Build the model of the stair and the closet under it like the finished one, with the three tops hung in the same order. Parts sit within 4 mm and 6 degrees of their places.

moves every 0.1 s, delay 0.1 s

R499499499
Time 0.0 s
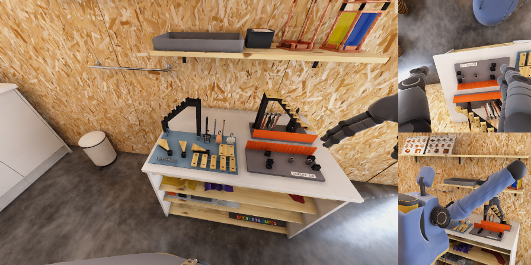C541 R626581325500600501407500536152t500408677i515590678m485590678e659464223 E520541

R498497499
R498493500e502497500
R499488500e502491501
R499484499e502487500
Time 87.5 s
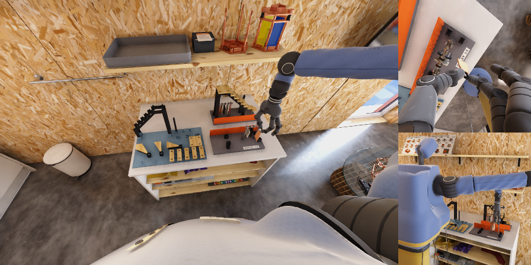C552 R591657384500600491556492418030t500489673i515566678m485518677e665534324 E491552

R502513516
R499508511
R498503506
hold
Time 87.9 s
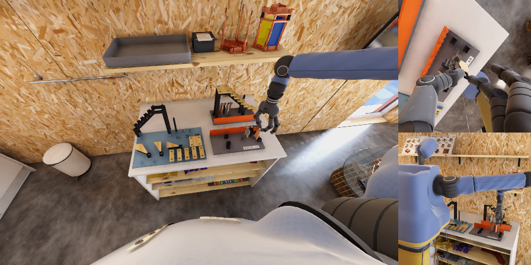C552 R594664391501599490559491420030t500489673i515566678m485518677e662536328 E491552

R499499499
hold
hold
hold
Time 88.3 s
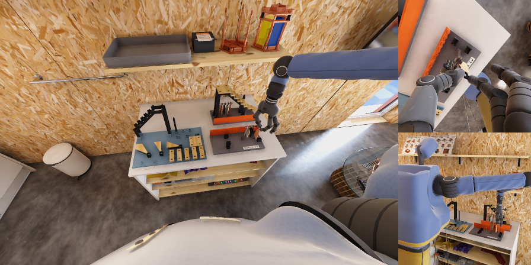C552 R594664392501600490559492420030t500489673i515566678m485518677e661536329 E491552

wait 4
R498498504499500500500
R497499509498500500500
R497500511497500499500e487497515
R497501510e486497515
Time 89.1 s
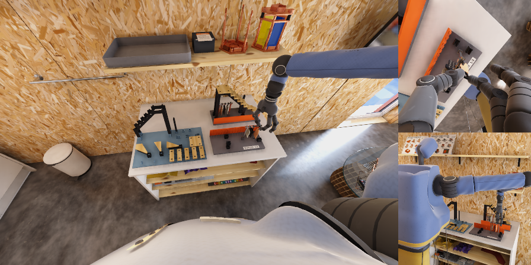C552 R593664394501599489559491420030t500489673i515566678m485518677e660536331 E491552

R497501509499500500500
R498503506t500503499
R500504505t500501500
R500505503m500490496
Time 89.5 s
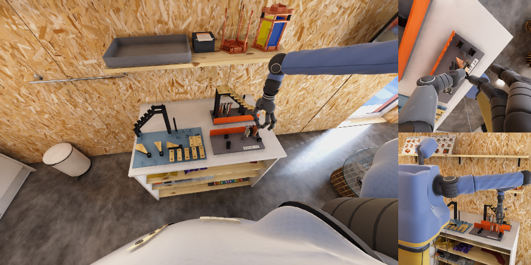C552 R593665399501599486559488420030t500490673i515566678m485519678e656535336 E491552

R499503501501501500500t500504498
R499502499501503499500m500492497
R499501499500504499500
R499501499500504500500
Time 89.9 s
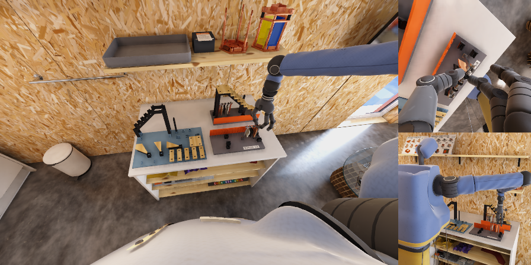C552 R593668400501599487558488419031t500489674i515566678m485518677e655536337 E491552

R500501499500503500500
R500500499500503500500
R499499499
hold
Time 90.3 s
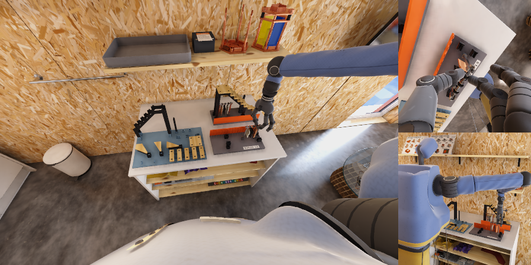C552 R593669400501599486553488416031t500489673i515566678m485518677e655537337 E491552

hold
Rt500497499m500504500
Rm500503500
Rt500497499m500503499
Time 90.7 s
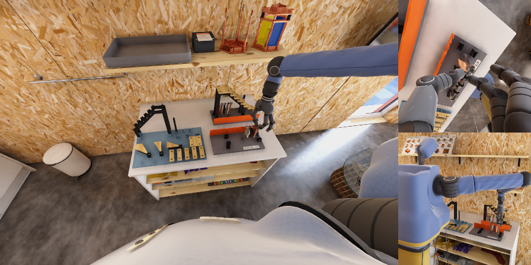C552 R593669400500599486553488416032t500488673i515566678m485519677e655537337 E491552

Rt500495500
Rt500494502m500500501
Rt500495503m500499501
hold
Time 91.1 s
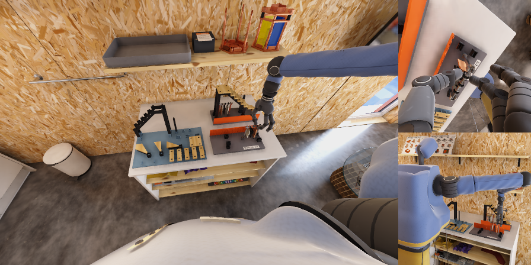C552 R593669400500599486553488416038t500483673i515566678m485521676e655537337 E491552

Rt500498502m500499501
Rt500498501m500500501
hold
hold
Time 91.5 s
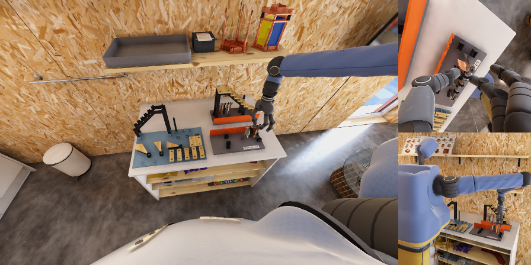C552 R593669400500599486553488416042t500479676i515566678m485521678e655537337 E491552

R499489499t500502501i500491500m500498500
R498479499i500488500
R492476498i500488500
R483478498i500488500
